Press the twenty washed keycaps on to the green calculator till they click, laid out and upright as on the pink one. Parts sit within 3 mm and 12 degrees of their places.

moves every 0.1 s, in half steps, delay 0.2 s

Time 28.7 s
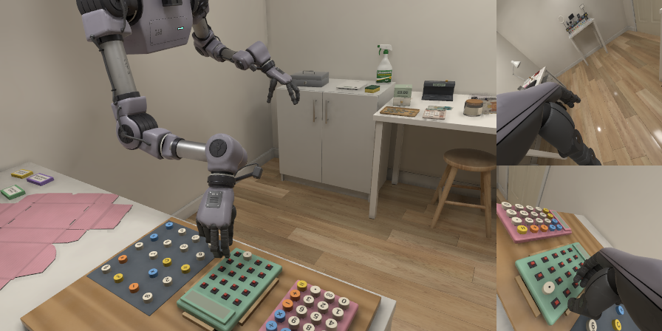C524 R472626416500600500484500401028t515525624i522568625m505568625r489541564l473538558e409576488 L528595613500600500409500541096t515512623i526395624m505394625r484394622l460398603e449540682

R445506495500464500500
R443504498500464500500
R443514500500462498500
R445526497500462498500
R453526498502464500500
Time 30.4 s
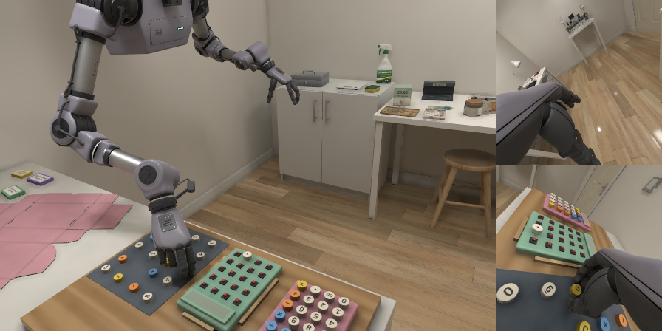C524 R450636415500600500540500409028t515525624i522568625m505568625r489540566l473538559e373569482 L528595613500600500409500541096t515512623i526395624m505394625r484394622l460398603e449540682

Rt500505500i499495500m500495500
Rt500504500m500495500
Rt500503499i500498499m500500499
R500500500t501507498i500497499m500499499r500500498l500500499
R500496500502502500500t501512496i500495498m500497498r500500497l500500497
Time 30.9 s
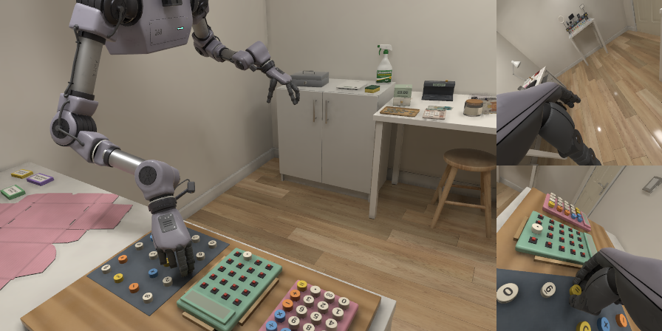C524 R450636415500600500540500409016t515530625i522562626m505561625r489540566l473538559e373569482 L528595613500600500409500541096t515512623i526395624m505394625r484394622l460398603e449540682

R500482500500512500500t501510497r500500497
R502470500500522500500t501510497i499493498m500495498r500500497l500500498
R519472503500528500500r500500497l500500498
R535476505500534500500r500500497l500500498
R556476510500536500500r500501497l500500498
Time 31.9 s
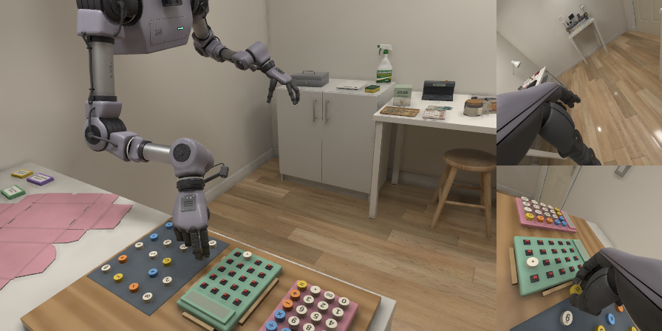C524 R467627419500600501495501400014t515533624i522562625m505561625r488541557l473539552e400576490 L528595613500600500409500541096t515512623i526395624m505394625r484394622l460398603e449540682

R558502512500534500500
R544508510500532500500
R525512505500520500500
R506514501
R500512500
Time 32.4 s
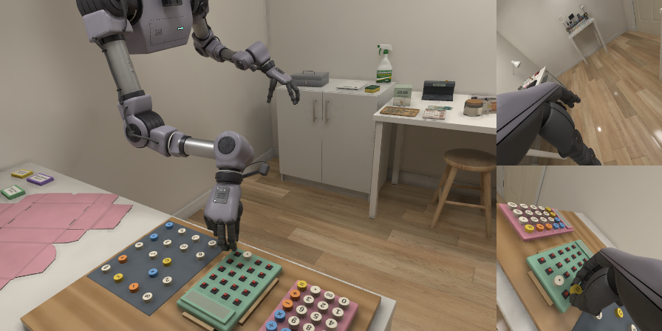C524 R481627421501600501468501405014t515533624i522562625m505561625r488542556l472539551e422575492 L529595613500600500409500541096t515512623i526395624m505394625r484394622l460398603e449540682

R500508500
R500504500
hold
hold
hold
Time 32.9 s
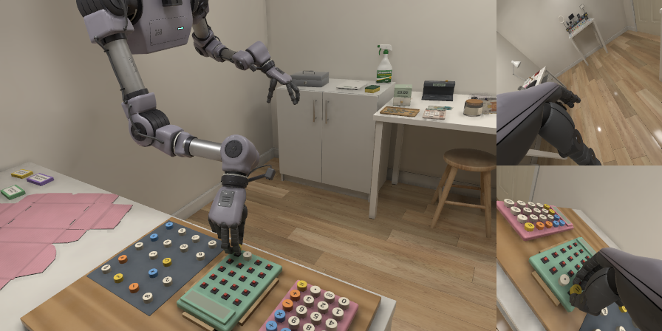C524 R481629422500600501467501406014t515533624i522562625m505561625r488542556l472539551e422575492 L528595613500600500409500541096t515512623i526395624m505394625r484394622l460398603e449540682

R500502500498506500500t501513496i499491497m500494498l500501500
R500504500498510502500t502523491i499486495m500490495r500500501
R500508500t503529487i499483493m500487493
R500512498500502500500t504529487i499483493r500501500
R498516500t504522492i499486495m500490496r500501499
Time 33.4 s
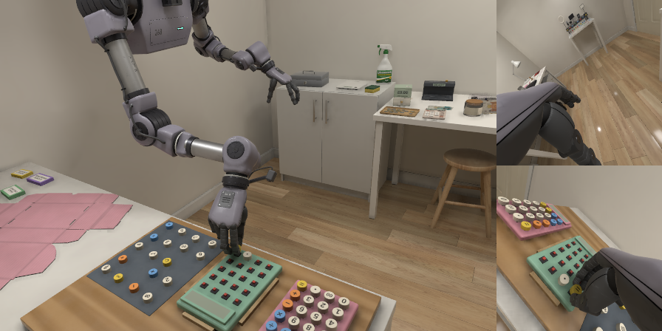C524 R481630422500600500463500407012t514534623i522561625m505560624r488542557l472540551e424575492 L529595613500600500409500541096t515512623i526395624m505394625r484394622l460398603e449540682

R497518505t504520493i499487496m500491497
R493522507
R493526509t504524491i499486495m500490496
R493526509t504527489i499485494m500489495
R493522509t504530487i499484494m500488494
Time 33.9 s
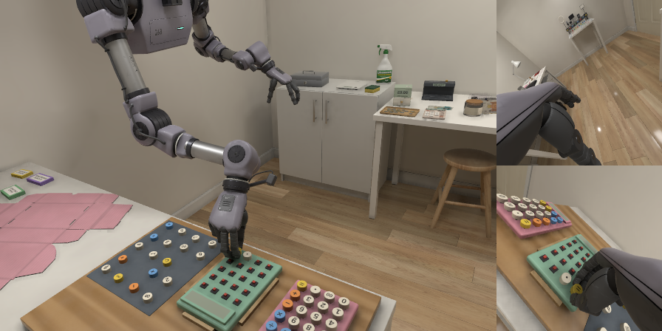C524 R481633421500600499463499407012t515533624i522561625m505559624r488543556l472540551e423575493 L529595613500600500409500541096t515512623i526395624m505394625r484394622l460398603e449540682

hold
hold
R491526509
R489530512
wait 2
R489534512
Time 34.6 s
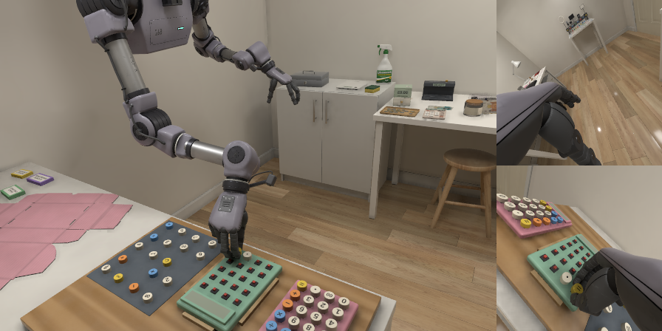C524 R481633421501600499463499407011t514533624i522561625m505559623r488543556l472540551e423575493 L529595613500600500409500541096t515512623i526395624m505394625r484394622l460398603e449540682

R488536514
R488538514
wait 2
R493520507500500502500t502516495i499492498m500494498
R498504500t500499500i500499500m500499500
R500500500500500500500i500501500m500501500
hold
Rt500501500i500501500m500501500
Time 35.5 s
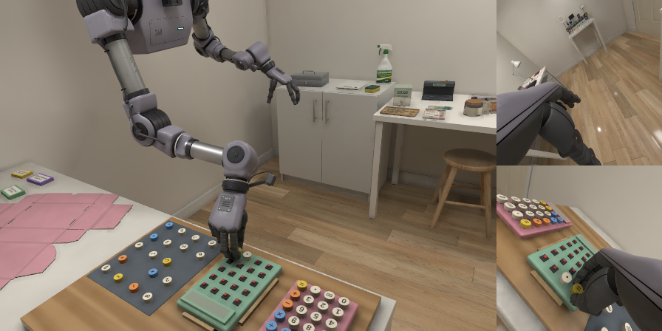C524 R481632421501600499463499407015t514531624i522562625m505560624r488543556l472540551e423575492 L528595613500600500409500541096t515512623i526395624m505394625r484394622l460398603e449540682

R500496500t500500499i500501500m500501500
R500480500t500496500i500505500m500505500
R497464496t501494500i501506500m500508501r500498504l500499504
R492470483m500506501r500499505
R484488472t501498501i500501500m500502501r500499505l500499505
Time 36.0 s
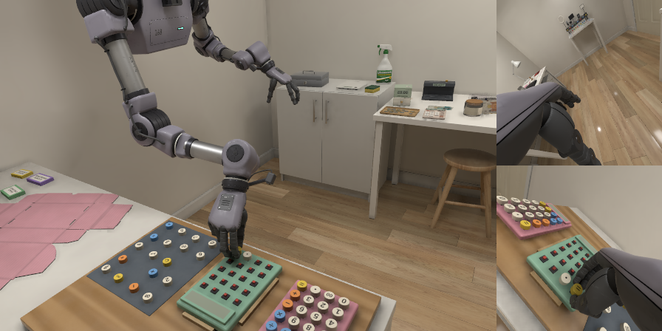C524 R481628421502600498463499407024t514527624i522567625m505566624r488542557l472540552e422575492 L528595613500600500409500541096t515512623i526395624m505394625r484394622l460398603e449540682

R486502474r500499505l500499504
R492510485r500499505l500499504
R495518497r500499504l500499502
R495524505
R493524509
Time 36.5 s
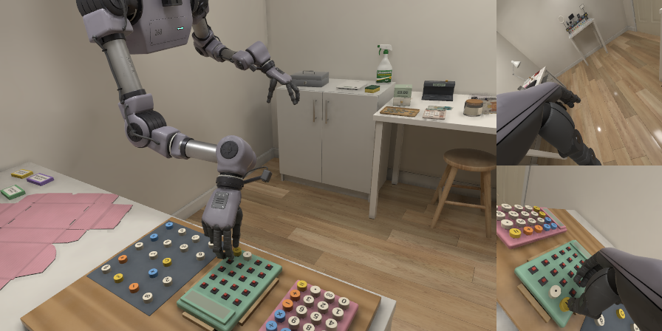C524 R478628416501600498463499407028t515525625i522568625m505568625r489541565l473538559e420574489 L528595613500600500409500541096t515512623i526395624m505394625r484394622l460398603e449540682

R491532511500500502500
hold
R491530509
hold
hold
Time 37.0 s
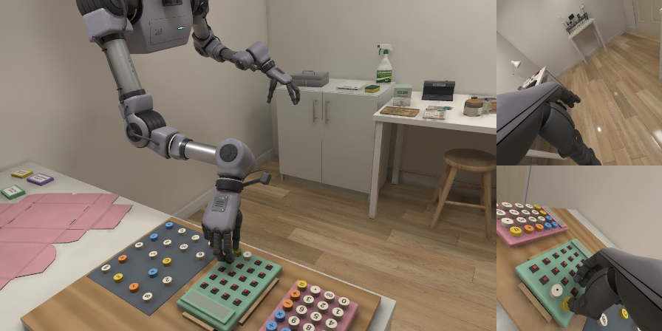C524 R478629416503600499463500407027t514526624i522568625m505568625r489540566l473538559e420575489 L529595613500600500409500541096t515512623i526395624m505394625r484394622l460398603e449540682

R493520507t501499501
R495510505
R498504500
R502498500t500498501
R502492500
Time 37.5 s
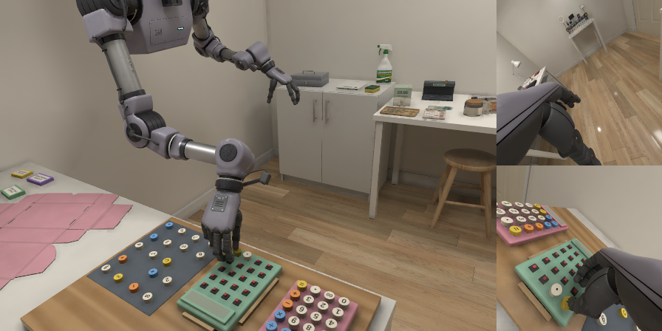C524 R478629416502600499463500407027t515526625i522568625m505568625r489540566l473538559e420575489 L528595613500600500409500541096t515512623i526395624m505394625r484394622l460398603e449540682

R500486502498498500500
R489486506500484500500
R474490514500470502500t500501499
R461494522500464502500
R455496524500464500500
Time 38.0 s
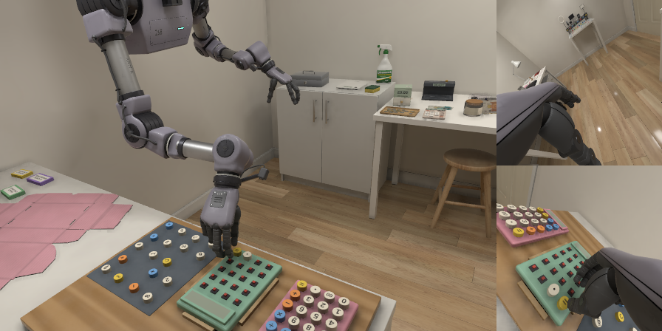C524 R476626418501600499474499404028t515525625i522568625m505568625r489540566l473538559e415576490 L528595613500600500409500541096t515512623i526395624m505394625r484394622l460398603e449540682

R451500527500462500500
R451504527500462500500
R449508527500462500500
R449510527500464500500
R451512527502464500500
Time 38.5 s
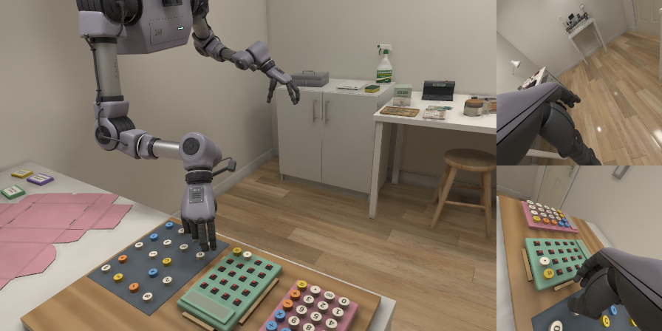C524 R462627426501600499512499401027t515526624i522568625m505568625r489540566l473538559e391577494 L528595613500600500409500541096t515512623i526395624m505394625r484394622l460398603e449539682

R451514529502464502500
R451516527500464502500
R453518527500464500500
R459516522502464500500
R468516517502466500500
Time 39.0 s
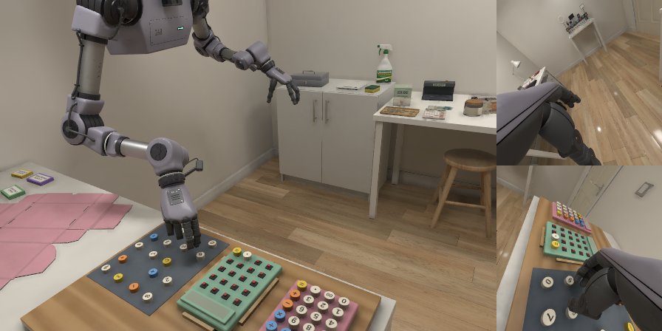C524 R450630433500600499541499409027t515526624i522568625m505568625r489540566l473538559e369571495 L528595613500600500409500541096t515512623i526395624m505394625r484394622l460398603e449540682

R483520508500478500500
R495524505
R500520502
R502512498
hold
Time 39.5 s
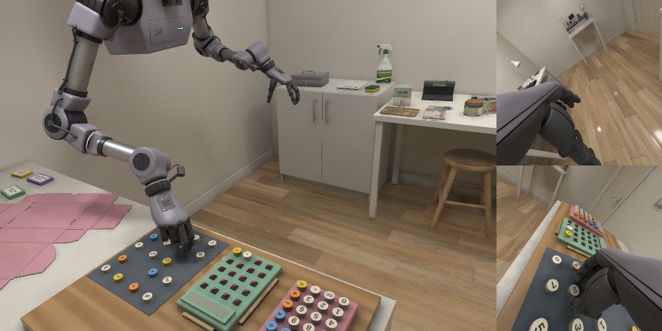C524 R445636435500600500556500417027t515526624i522568625m505568625r489540566l473538559e363567495 L528595613500600500409500541096t515512623i526395624m505394625r484394622l460398603e449540682

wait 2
R500502502t500501500i500498500m500499500
R502504502502500500500t500504500i500495500m500495500
hold
Rt500504500i500495500m500495500
Rt500503500i500495500m500495500
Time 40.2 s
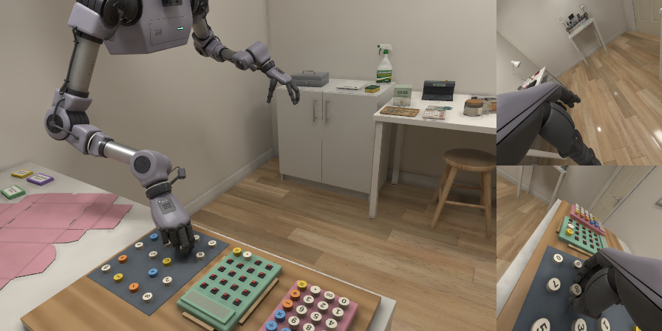C524 R446637435500600500556500417020t515529624i522564625m505564625r489540566l473538559e363568495 L528595613500600500409500541096t515512623i526395624m505394625r484394622l460398603e449540682

Rt500503500
Rt500501500i500499500m500500499
R498496500500502500500t500506498i500498499m500499499r500500499l500500499
R498482500500512500500t501510497i500496498m500497498r500500497l500500497
R504470499500520500500t501510497i500495498m500496498
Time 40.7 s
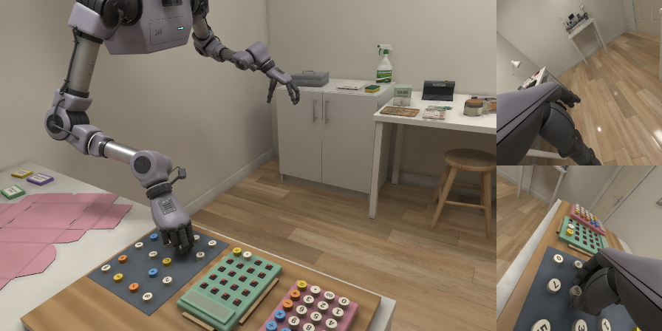C524 R446636435500600500556500417016t515530624i522561626m505561625r489540566l473538559e363568495 L528595613500600500409500541096t515512623i526395624m505394625r484394622l460398603e449540682

R523472491500522500500i500494498m500494498r500500497l500500498
R544478480500520500500t501509498r500500497l500500498
R564476469500518500500m500495499l500500498
R580474463500516500500r500500497l500500498
R587480460498516500500
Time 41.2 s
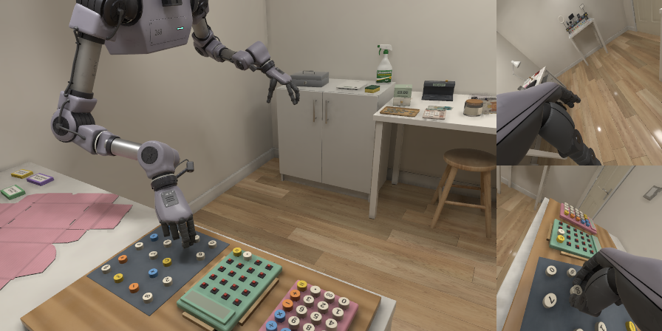C524 R452630432500600501541500409014t515531624i522560625m505560625r489540561l473538555e373572494 L528595613500600500409500541096t515512623i526395624m505394625r484394622l460398603e449540682

R586490462498518500500r500501497l500501498
R582494463500518500500
R586494462500518500500
R585496460500518500500r500501499l500501499
R582500463500516500500
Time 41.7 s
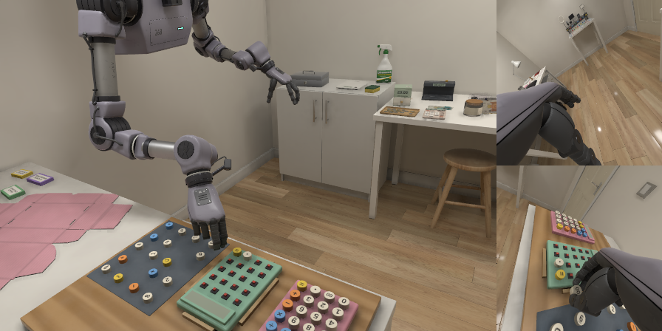C524 R477626420500600501524500403014t515531624i522560625m505560625r488541557l473539552e402577490 L528595613500600500409500541096t515512623i526395624m505394625r484394622l460398603e449540682

R568504468498516500500
R553508475498516500500
R531512488500510500500
R510514497500504500500
R498512500
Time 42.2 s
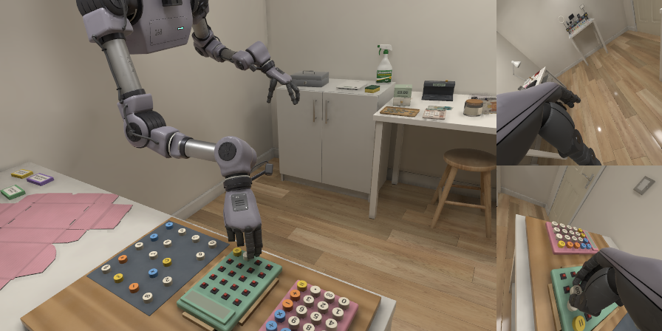C524 R493627413500600501511501401014t515531624i522560625m505560625r488542557l472539552e424573486 L529595613500600500409500541096t515512623i526395624m505394625r484394622l460398603e449540682

R498508500
hold
R500502500
hold
hold
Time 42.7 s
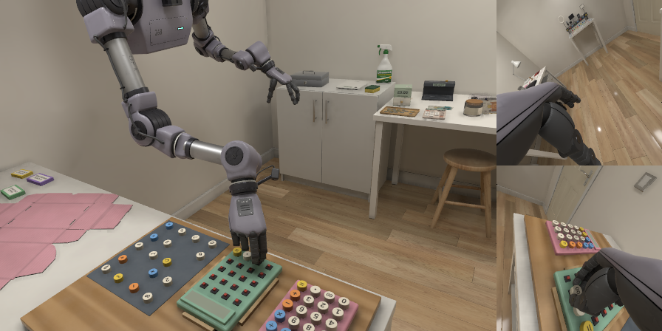C524 R493629413500600501510500401014t515531624i522560625m505560625r488542557l472539552e425573486 L528595613500600500409500541096t515512623i526395624m505394625r484394622l460398603e449540682

R499502496498496500500t501513496i500494498m500494497r500501500l500501499
R499504494498494500500t502523491i499489496m500489494l500501500
R499508496t503530487i499485495m500486493
R500512500
R498516502i499484494m500485493r500500499l500500499
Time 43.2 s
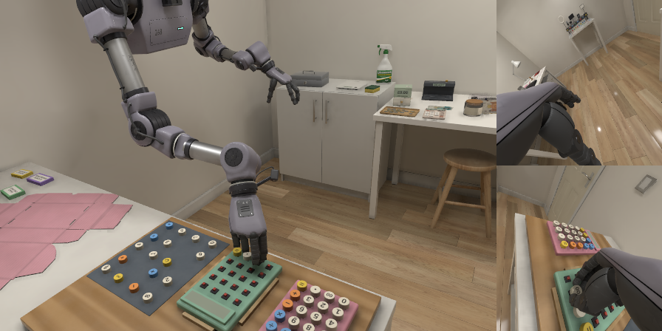C524 R493630412500600500513500401012t515533624i522560625m505560625r488543557l472540551e424573485 L528595613500600500409500541096t515512623i526395624m505394625r484394622l460398603e449540682

R497520505
R493526507i499485494
R491532511
hold
hold
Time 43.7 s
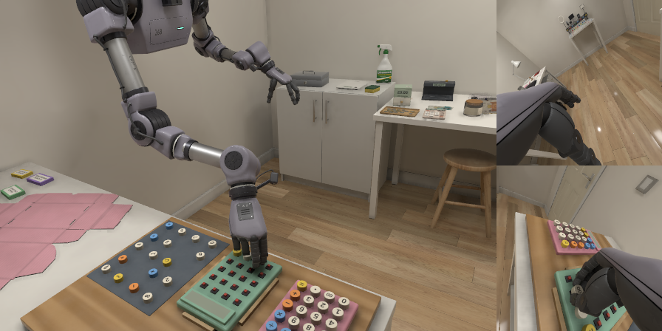C524 R493633412500600499513499401011t514533623i521558625m505560625r488543556l472540551e424573486 L529595613500600500409500541096t515512623i526395624m505394625r484394622l460398603e449540682

hold
R497510505500500500500t503522492i499489496m500488495
R498502500t501508498i500496499m500496499
R500500500t500499500i500501500m500501500
R500500498
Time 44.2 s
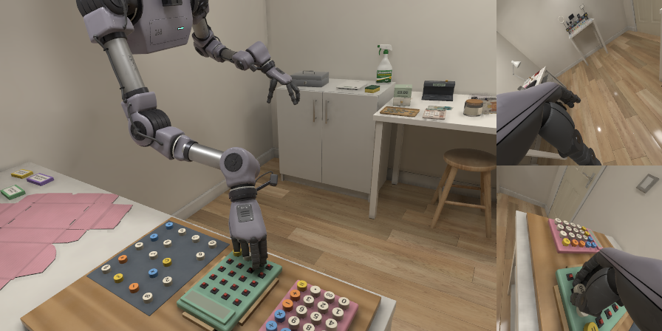C524 R493633412501600499513499401011t514533623i521558625m505561625r488543556l472540551e424573486 L528595613500600500409500541096t515512623i526395624m505394625r484394622l460398603e449540682

R500500500i500501500m500501500
R500496500t500500499i500501500m500501500
R500478500t500498500i500503500m500503500
R499462496t500495500i501507500m500506500r500499503l500499502
R500470482t501495501i501507500r500499505l501498505
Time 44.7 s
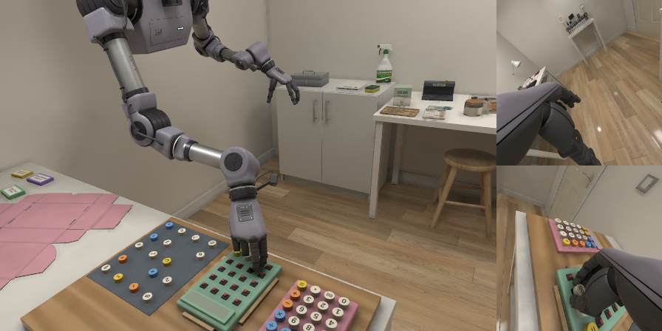C524 R493631412501600499513499401018t514530623i522561625m505564625r488543556l472540551e424573486 L528595613500600500409500541096t515512623i526395624m505394625r484394622l460398603e449540682

R500490468t501497501m500503500r500499505l501497506
R500502472r500499505l500499505
R500508486r500499505l500500504
R498518498r500499504
R496522503
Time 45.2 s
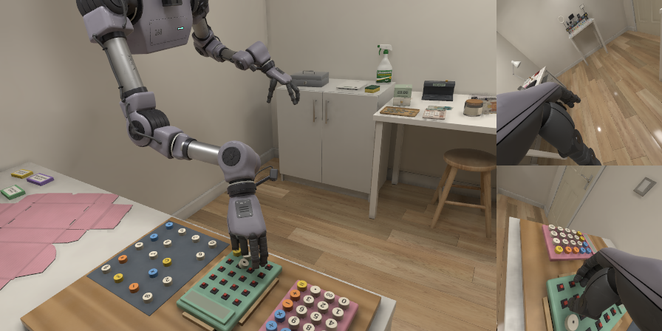C524 R493627407500600499513499401028t515525624i522568625m505569625r489541563l473538557e425571482 L528595613500600500409500541096t515512623i526395624m505394625r484394622l460398603e449540682

R495524505
R497520506
R497516506500500500500i500501501
hold
hold
